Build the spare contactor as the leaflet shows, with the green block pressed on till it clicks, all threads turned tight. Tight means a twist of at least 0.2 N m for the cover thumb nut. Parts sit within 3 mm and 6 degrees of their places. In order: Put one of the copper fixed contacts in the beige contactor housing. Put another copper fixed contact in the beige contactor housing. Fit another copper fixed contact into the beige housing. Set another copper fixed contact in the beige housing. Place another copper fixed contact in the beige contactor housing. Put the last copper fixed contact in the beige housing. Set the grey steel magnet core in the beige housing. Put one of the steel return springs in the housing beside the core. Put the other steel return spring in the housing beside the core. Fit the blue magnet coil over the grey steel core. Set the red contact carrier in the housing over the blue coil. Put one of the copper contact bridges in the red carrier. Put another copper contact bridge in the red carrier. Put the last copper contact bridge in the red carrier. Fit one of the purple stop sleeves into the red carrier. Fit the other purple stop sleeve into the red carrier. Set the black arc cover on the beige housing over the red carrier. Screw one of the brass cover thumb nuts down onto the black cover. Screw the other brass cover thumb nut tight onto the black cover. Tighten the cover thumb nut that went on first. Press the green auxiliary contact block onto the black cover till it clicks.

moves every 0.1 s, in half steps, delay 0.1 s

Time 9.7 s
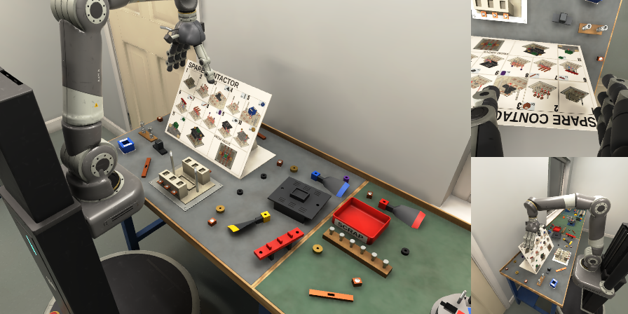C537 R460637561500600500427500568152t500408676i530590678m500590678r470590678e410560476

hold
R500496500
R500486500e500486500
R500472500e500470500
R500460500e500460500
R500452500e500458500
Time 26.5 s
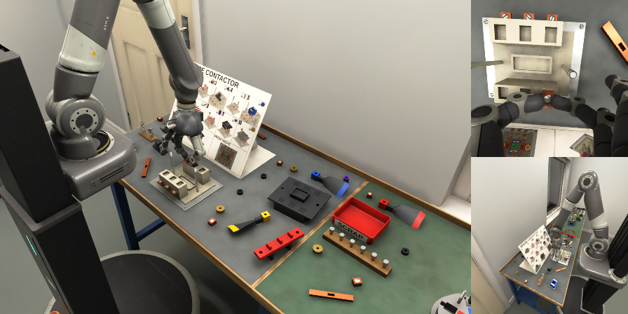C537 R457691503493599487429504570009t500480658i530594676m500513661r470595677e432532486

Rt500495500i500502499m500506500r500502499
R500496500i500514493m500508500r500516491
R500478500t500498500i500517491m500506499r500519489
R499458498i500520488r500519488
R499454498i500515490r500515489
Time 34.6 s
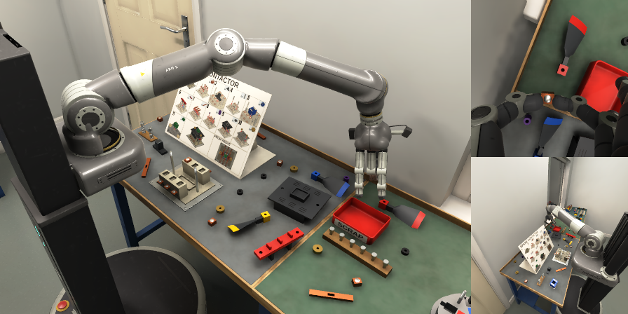C537 R604681471523597487459497409012t500479659i530605671m500514661r470606671e493595494

R500484500i500494503r500494503
hold
Ri500498501r500494503
Ri500497501r500495502
B499500500
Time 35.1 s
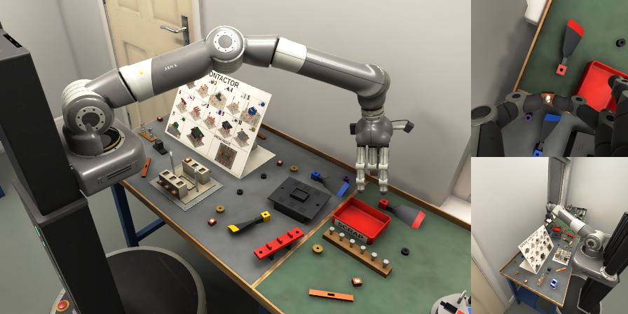C537 R604678471522597487459497409012t500479659i530598675m500514661r470598675e492594494

Rr500497501 B491500503
B477500510
B462499518
B452499524
R497496503 B447499524
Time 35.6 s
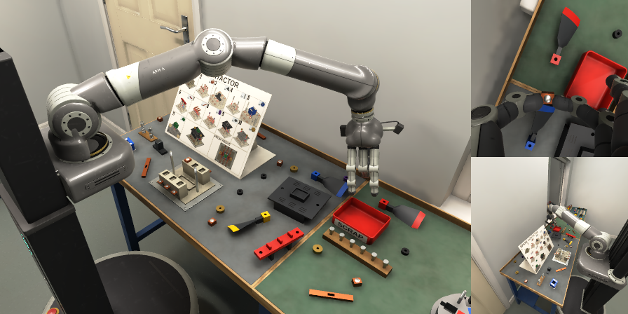C537 R594678470522597487462497408012t500479659i530595676m500514661r470595676e485594490

B449499522
R500500500 B457499519
R502502499 B469499514
B484499507
hold
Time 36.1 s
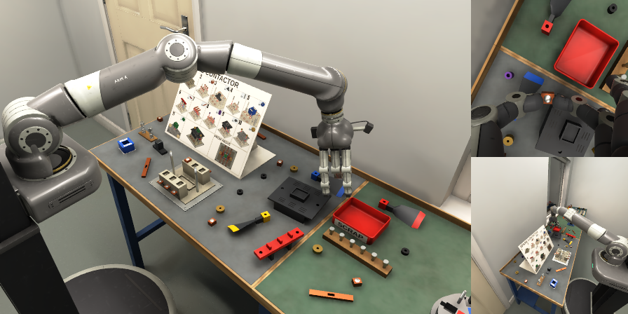C537 R575678469524597489469497405012t500479659i530595676m500514661r470595676e463594480

hold
hold
hold
hold
R501500502
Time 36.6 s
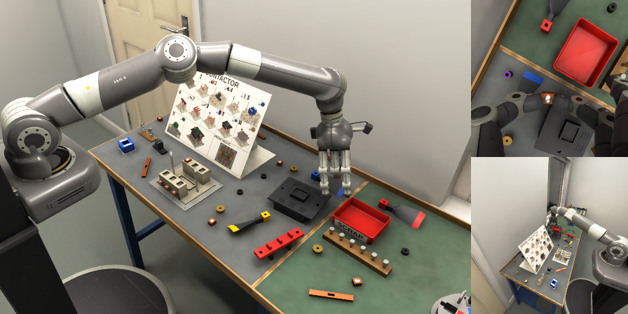C537 R576678468524597489468497405012t500479659i530595676m500514661r470595676e462594480

hold
hold
R479486500500502500500 B500500500
R456472498500504500500
R429466499500506500500
R414474497500506500500
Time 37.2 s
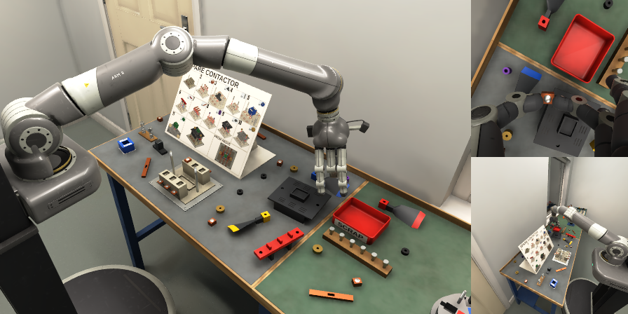C537 R569674468524597489466497406012t500479659i530595676m500514661r470595676e455583486

R401482497500508500500
R389486496500510500500
R379488497501510502500
R372492497501510502500
R370496497501510502500
